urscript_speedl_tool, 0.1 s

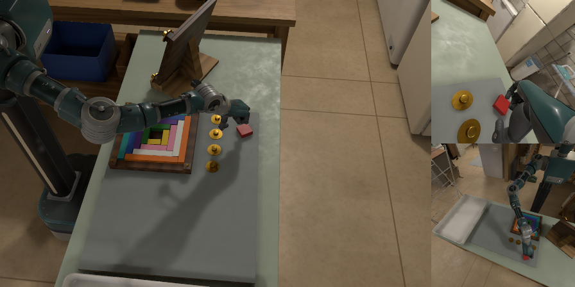R 58 1083 873, 4 100 -6, 83 0 56, 30, tips 16 16 107, 16 78 108, 6 44 74, -10 41 66, -21 39 60. Base. Camera 1144, 0 81 59, 100 1 0

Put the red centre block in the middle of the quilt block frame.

speedl(in_tool([-0.019, 0.080, 0.073, 0.03, 0.16, 0.41]), a=5)
rq_move(175)
set_thumb([0.000, 0.000, 0.000])
set_index([0.000, 0.000, 0.000])
set_middle([0.000, 0.000, 0.000])
set_ring([0.000, 0.000, 0.000])
set_little([0.000, 0.000, 0.000])
set_base([0.000, 0.000, 0.00])
